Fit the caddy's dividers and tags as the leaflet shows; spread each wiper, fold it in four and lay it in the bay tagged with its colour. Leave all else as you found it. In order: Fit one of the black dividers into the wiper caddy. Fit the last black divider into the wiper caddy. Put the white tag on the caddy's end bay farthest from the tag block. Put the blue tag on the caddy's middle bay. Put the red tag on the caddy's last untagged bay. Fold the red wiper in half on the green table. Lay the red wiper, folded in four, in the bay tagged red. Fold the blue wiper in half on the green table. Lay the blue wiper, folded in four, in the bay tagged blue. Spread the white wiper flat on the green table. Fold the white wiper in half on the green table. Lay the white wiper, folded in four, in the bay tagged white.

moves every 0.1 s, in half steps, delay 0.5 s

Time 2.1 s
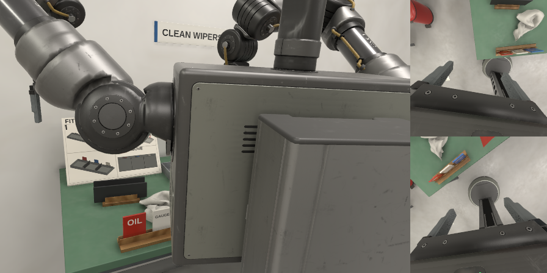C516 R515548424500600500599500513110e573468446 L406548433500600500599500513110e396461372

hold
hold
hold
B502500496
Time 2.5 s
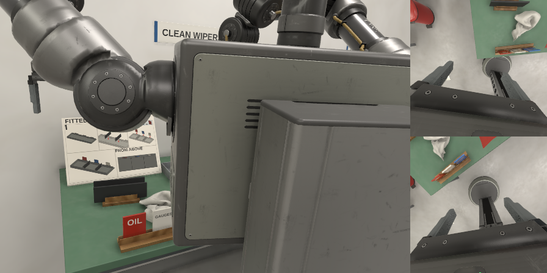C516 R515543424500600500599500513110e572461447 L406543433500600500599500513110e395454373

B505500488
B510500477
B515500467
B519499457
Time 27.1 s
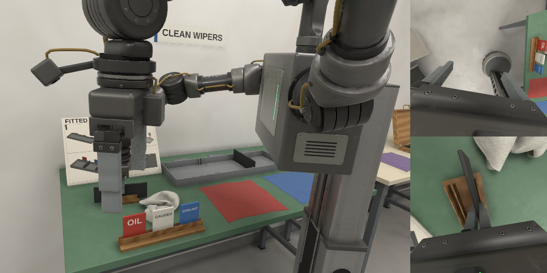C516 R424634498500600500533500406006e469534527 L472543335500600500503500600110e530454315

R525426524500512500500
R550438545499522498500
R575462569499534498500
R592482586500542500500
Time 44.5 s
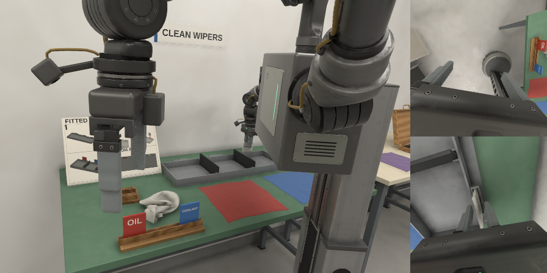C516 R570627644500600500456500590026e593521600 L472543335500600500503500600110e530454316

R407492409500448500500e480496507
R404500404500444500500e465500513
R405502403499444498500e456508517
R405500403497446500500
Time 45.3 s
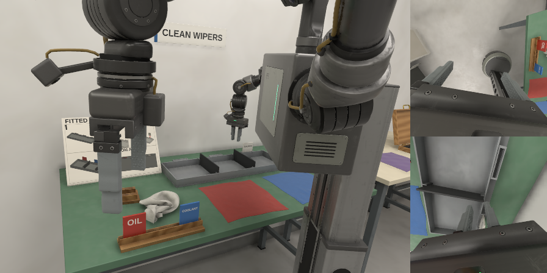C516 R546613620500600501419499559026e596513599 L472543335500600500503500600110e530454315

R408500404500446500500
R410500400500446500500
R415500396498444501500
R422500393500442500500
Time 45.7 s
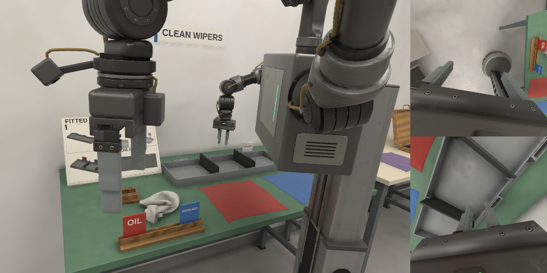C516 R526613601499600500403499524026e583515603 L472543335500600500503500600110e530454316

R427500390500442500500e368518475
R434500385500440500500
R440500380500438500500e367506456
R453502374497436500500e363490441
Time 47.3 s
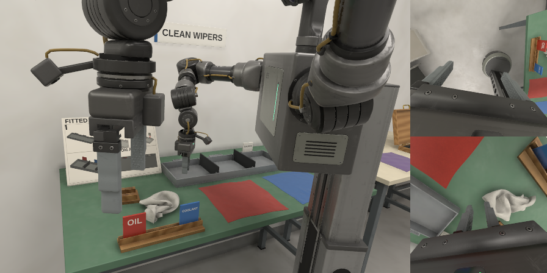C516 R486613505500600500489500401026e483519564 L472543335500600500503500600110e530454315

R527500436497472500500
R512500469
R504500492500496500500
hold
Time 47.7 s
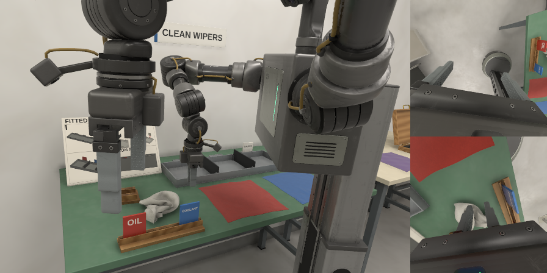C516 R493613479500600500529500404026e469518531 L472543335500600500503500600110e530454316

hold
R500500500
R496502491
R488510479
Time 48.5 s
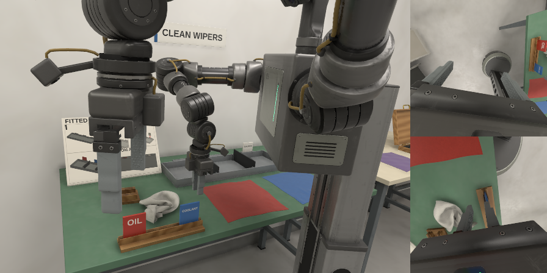C516 R498613467500600500545500411026e466520513 L472543335500600500503500600110e530454316

R493548487
R499538496e504528492
R500522500498500501474e502512499
hold
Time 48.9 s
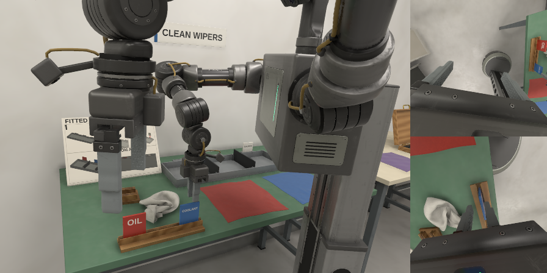C516 R493618461501600500545500411026e466523510 L472543335500600500503500600110e530454316

hold
hold
R500500500
hold
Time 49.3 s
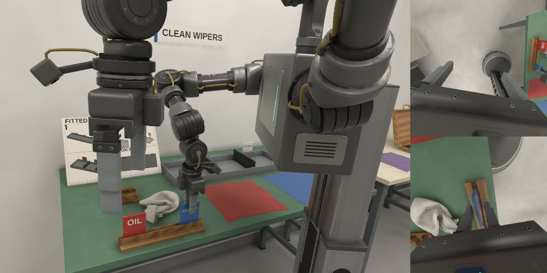C516 R492626458500600500545500411026e467530506 L472543335500600500503500600110e530454315

R500492500
R500476500
R500452503
R500430507
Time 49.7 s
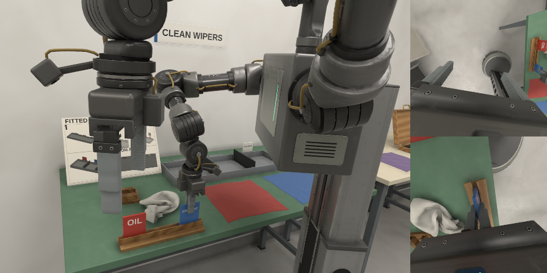C516 R492627458500600500545500411005e467530506 L472543335500600500503500600110e530454315

R493424527
R484432556
R475454588
R467480615
R466498631e525484643
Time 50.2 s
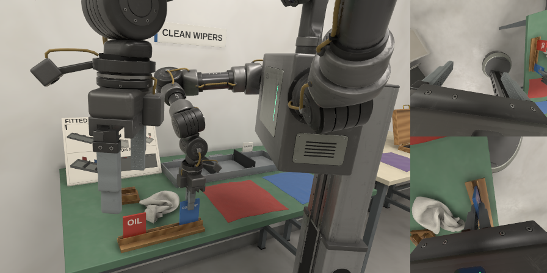C516 R492622458500600500545500411005e467527507 L472543335500600500503500600110e530454315

R470504636
R479504634
R485504637
R493502636
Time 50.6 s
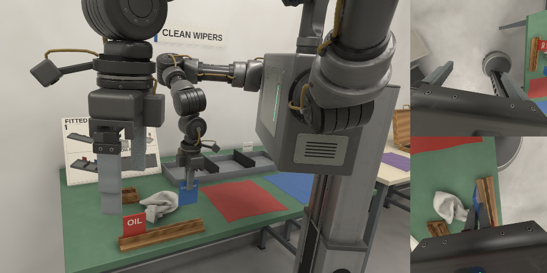C516 R489609468500600500545500411005e467515519 L472543335500600501503499600110e530454315

R500502636
R508502637
R515502637e611498612
R525502633e618496602
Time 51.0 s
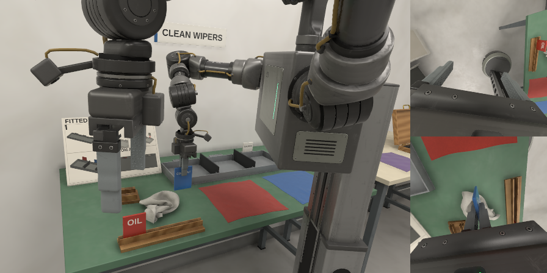C516 R483609495500600500545500411005e474513549 L472543335500600500503500600110e529454315

R535500630
R546498628
R554500626
R559498623
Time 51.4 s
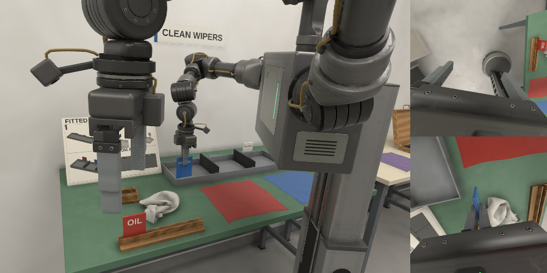C516 R483610523500600500545500411005e493514577 L472543335500600500503500600110e529454315

R565498621
R570498620
R572498616
R569500613
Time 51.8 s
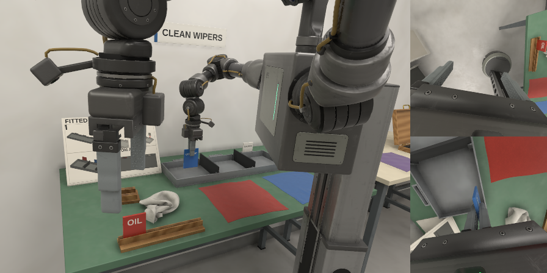C516 R490610550500600500545500411005e520514596 L472543335500600500503500600110e530454315

R568500614e606506500
R562504613502500499500e585488495
R555508613
R542514605
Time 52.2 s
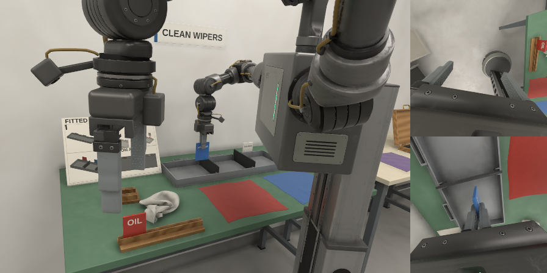C516 R504609575500600499545500411005e551518605 L472543335500600500503500600110e530454315

R532520598
R524522584
R514518564
R508512539
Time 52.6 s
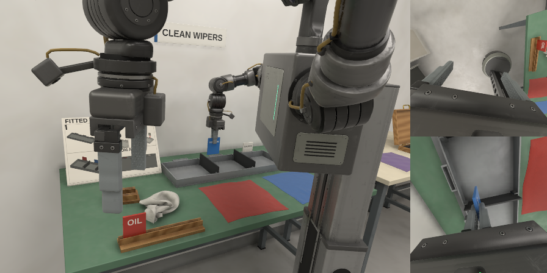C516 R518610597500600499545499411005e574520605 L472543335500600500503500600110e530454315

R503504518
R500500503
hold
hold
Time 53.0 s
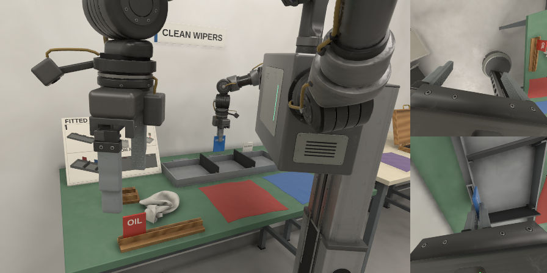C516 R526613617500600499545500411005e579519604 L472543335500600500503500600110e530454315

R494506495492500513500
R487510492487500527500
R488510494485502531500e546512492
R490508493486500528500
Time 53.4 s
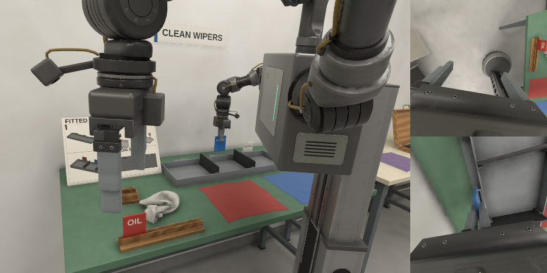C516 R527615623500600500545500411005e578518604 L472543335500600500503500600110e530454315

R494514495491500519500
R499520498496500508500
R504518502
R508510504502500496500
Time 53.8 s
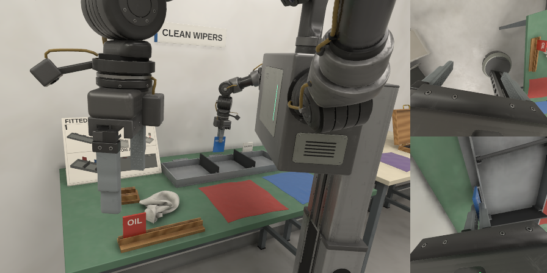C516 R526616622492600496545500411005e581519603 L472543335500600500503500600110e530454315

R503506500508500487500
R495506496511500477500
R491512494514500472500
R488518494514500472500
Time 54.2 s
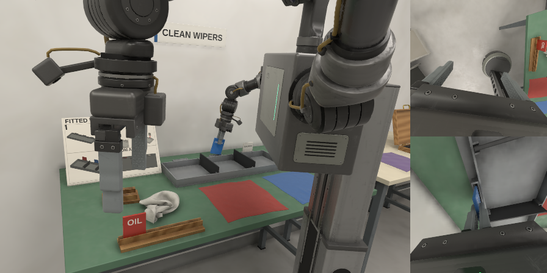C516 R524619621478597489544500410005e586521602 L472543335500600500503500600110e530454315

R489524495510500483500
R492526496504500492500
R496524498
R498518497
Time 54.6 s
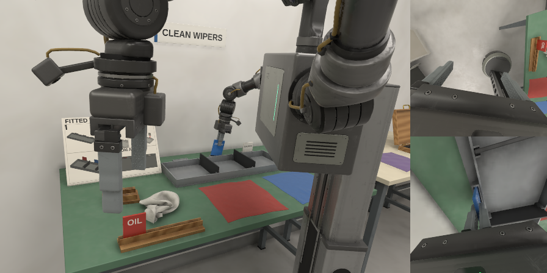C516 R524621621486599493545500410005e581520603 L472543335500600500503500600110e530454315

R499514498
R499510498500500500521
hold
hold
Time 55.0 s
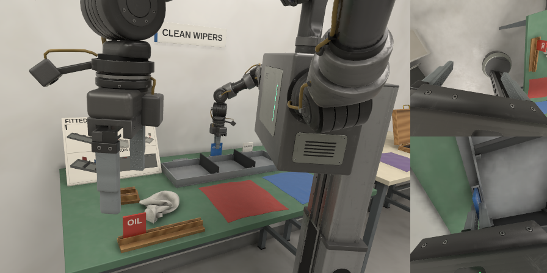C516 R522626620500600500545500410005e570520605 L472543335500600500503500600110e530454315

hold
hold
hold
hold
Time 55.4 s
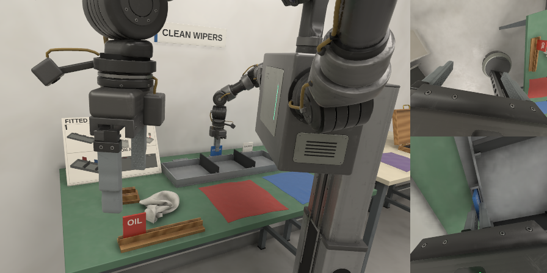C516 R522629620500600500544500410005e568521605 L472543335500600500503500600110e530454315

hold
hold
R500484500
R499466498
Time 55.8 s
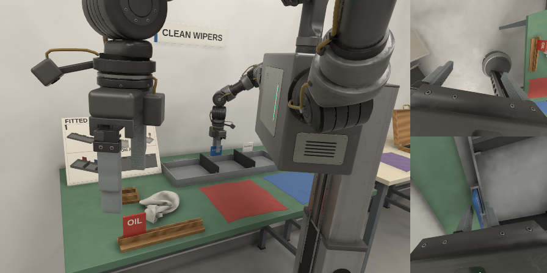C516 R522629620500600500544500410026e568521605 L472543335500600500503500600110e530454315

R496440488
R491426474e532500497
R481436442
R468458412
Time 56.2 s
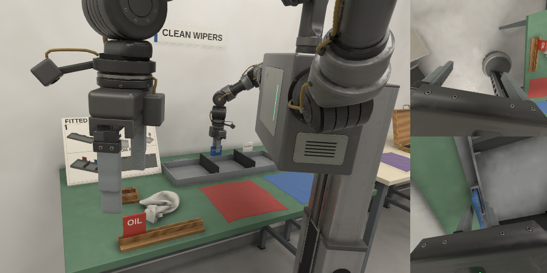C516 R522629620500600500544500410026e568521605 L472543335500600500503500600110e530454315

R459478389
R455494380
R453500374
R453500374
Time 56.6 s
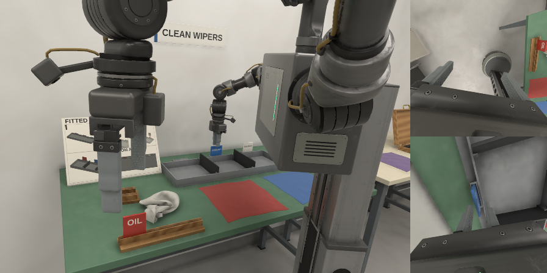C516 R521618617500600500544500410026e573520605 L472543335500600500503500600110e530454315

R456500374
R456500374e386502489
R456502374e372500477
R453500374e364502465
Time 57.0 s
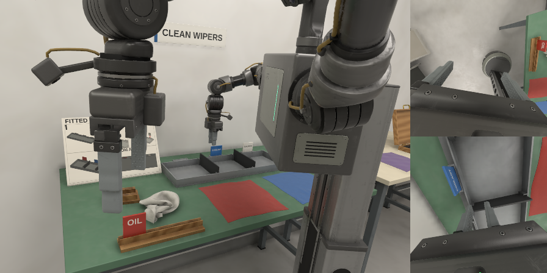C516 R513613597500600501544501410026e568520605 L472543335500600500503500600110e530454316

R454500372e354502448
R453500374500502500500
R453500374e351492418
R454500372e359488405
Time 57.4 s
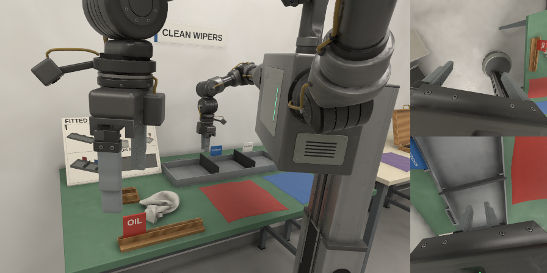C516 R504613571500600500545500410026e548520604 L472543335500600500503500600110e530454316

R454500372e370490396
R454500372
R454500372e398496384
R454498372498500501500e409482371
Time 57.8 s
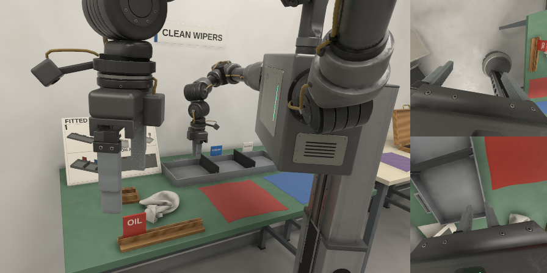C516 R494613546500600501544501410026e518521595 L472543335500600500503500600110e530454316

R456500374e424486372
R456500374e438494374
R456500374e451502378
R454500375e461502378
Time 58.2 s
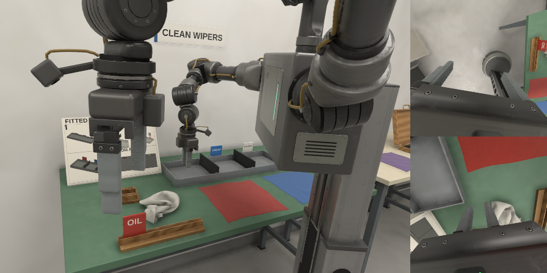C516 R484613520500600501544501410026e491519574 L472543335500600500503500600110e530454315

R454500375
R454500375
R457500376
R459500382498502501500
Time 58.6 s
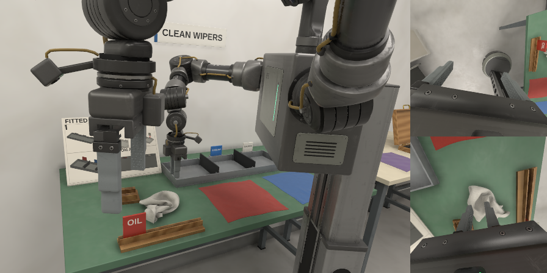C516 R474613494500600500544500410026e474517548 L472543335500600500503500600110e530454315

R465500404
R476500436
R488500469
R496500491
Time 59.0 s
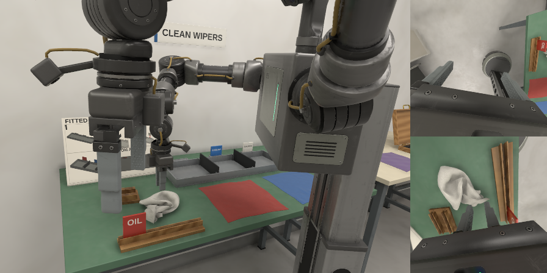C516 R464613469500600500544500410026e467518523 L472543335500600500503500600110e530454315

hold
hold
hold
R492506486
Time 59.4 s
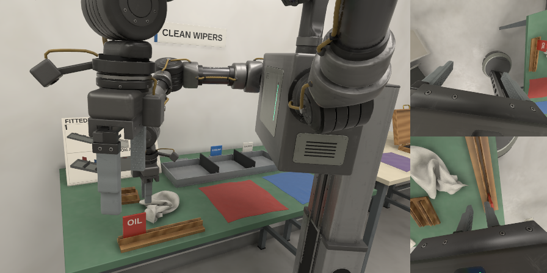C516 R457613449500600500543500410026e466519503 L472543335500600500503500600110e530454315

R483514470500498500500
R479524458
R478532456
R483542466501498502500
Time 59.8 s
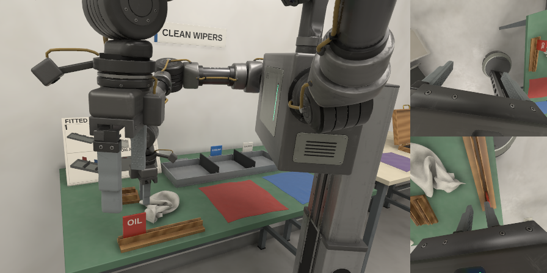C516 R456613448500600500543500410026e467520502 L472543335500600500503500600110e530454315

R490550480
R494544492
R497532500500500500474
hold
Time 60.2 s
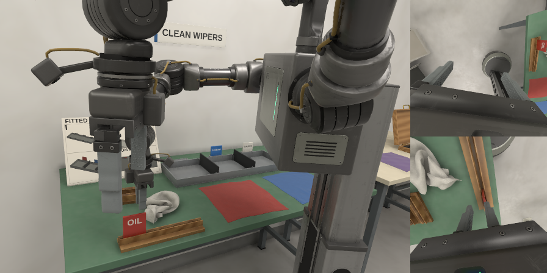C516 R454616443500600500544500410026e467522496 L472543335500600500503500600110e530454315

R503506500
R502500499
hold
hold
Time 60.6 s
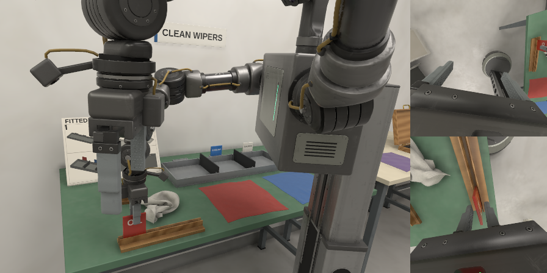C516 R451625437500600501544501410026e469528488 L472543335500600500503500600110e530454315

R500496500
R500482500
R500464503
R502440506
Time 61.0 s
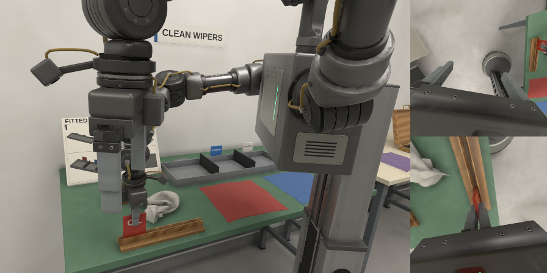C516 R451627438500600501545501410005e470530488 L472543335500600500503500600110e530454315

R503424515
R506426543e486440552
R510440575e484434581
R516464607e487444608
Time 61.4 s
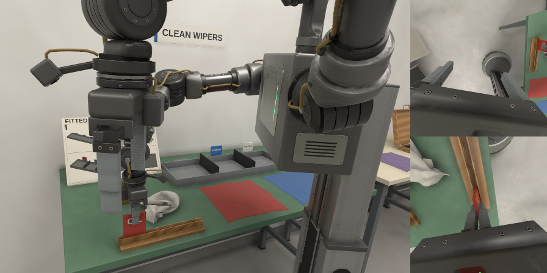C516 R451625438500600500544501410005e470529488 L472543335500600500503500600110e530454315

R521484628e493464624
R524498638e502486632
R521500638e511490631
R523502637e521492631
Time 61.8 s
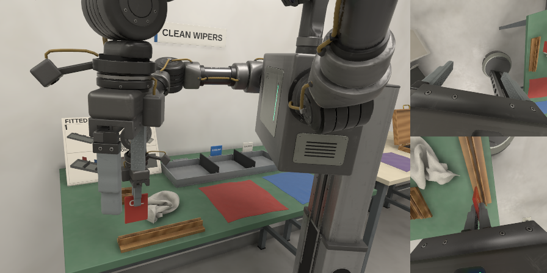C516 R452611443499600501545501410005e468519494 L472543335500600501503499600110e530454315

R523500637e530500634
R523502637
R521502638
R523502637
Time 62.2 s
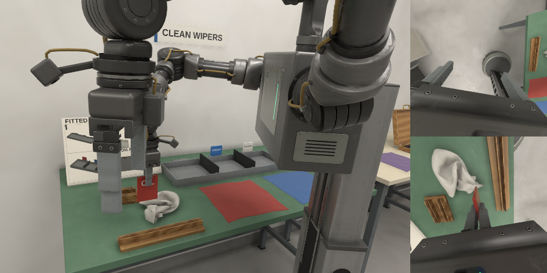C516 R456608469499600500544500410005e467511518 L472543335500600500503500600110e529454315

R521502635
R521500635e575494611
R521500635e582494603
R521502635e589496599
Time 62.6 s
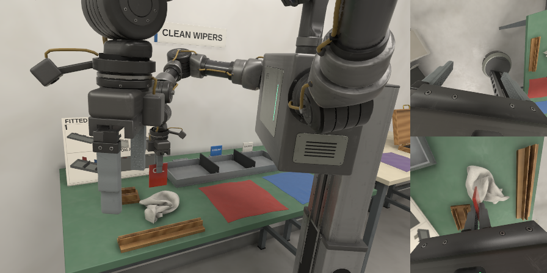C516 R461608496500600500544500410005e473511545 L472543335500600500503500600110e530454315

R523502637e593504588
R523502637e594502578
R523502637
R520500634
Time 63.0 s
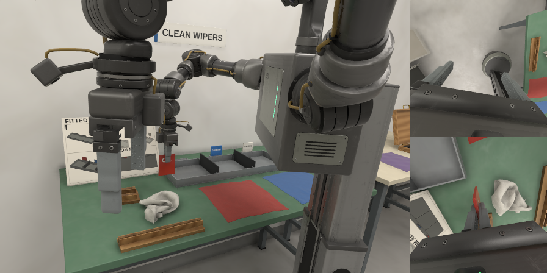C516 R466608524500600500545500410005e487510569 L472543335500600500503500600110e530454315

R524506631
R520508624
R519512618
R516518607
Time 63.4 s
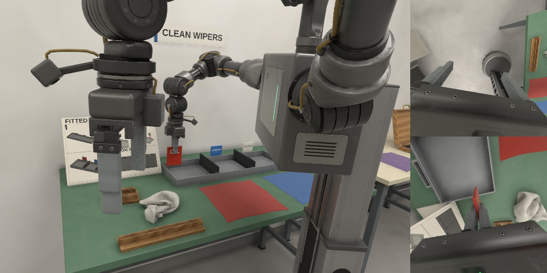C516 R471609552500600500544500410005e506511588 L472543335500600500503500600110e530454315

R514522598
R511520576e524520510
R509514553
R506508528
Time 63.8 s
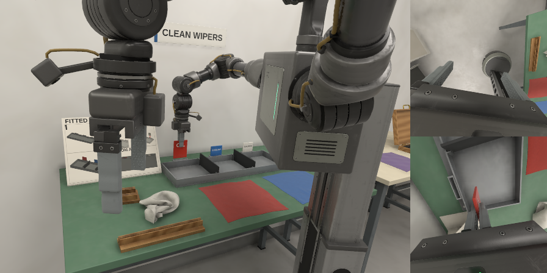C516 R475610578500600500544500410005e524513598 L472543335500600500503500600110e529454315

hold
hold
hold
hold
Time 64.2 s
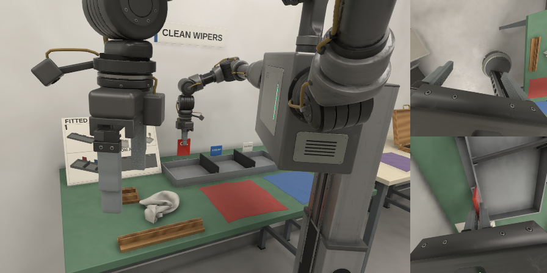C516 R478614596500600500545500410005e532516601 L472543335500600500503500600110e530454315

R495504496492498513500
R490510493484498526500
R490512493482500530500
R491510494486500528500
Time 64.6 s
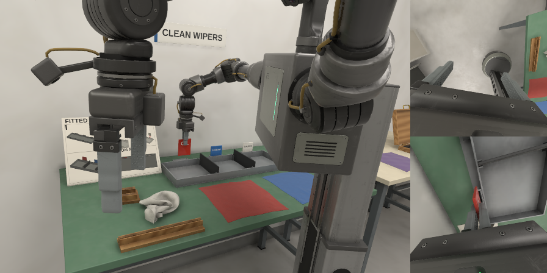C516 R479615599500600501544501410005e533517601 L472543335500600500503500600110e530454315

R494514495490500517500
R498520497496500508500
R504516502
R509510506502500496500
